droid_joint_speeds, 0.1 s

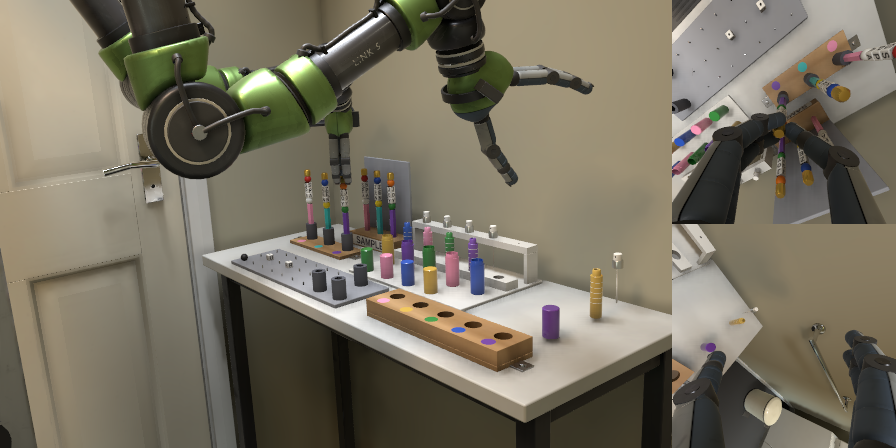R joints 16 2 118 9 -104 13, 578 -349 300, 78 -24 -58, 47 -39 79, 126, tips 0 -75 146, 12 74 147, -12 74 147. L joints -5 23 73 -33 -74 -122, 654 225 168, 0 0 -100, 64 77 0, 0, tips 0 8 145, 12 -7 146, -12 -11 147. Torso joints 779. Base. Camera -174 -952 416, 55 80 -24, 81 -58 -7

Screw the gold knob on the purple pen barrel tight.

[0.00, 0.00, 0.00, 0.00, 0.00, 0.00, 0.00, 0.000, 0.000, 0.000, 0.000, 0.000, 0.000, 0.000, 0.000, 0.000, -0.04, 0.24, -0.39, -0.21, -0.65, 1.05, 1.00, 0.000, 0.000, 0.000, 0.000, 0.000, 0.000, 0.000, 0.000, 0.000, 0.000, 0.000, 0.000, 0.00]
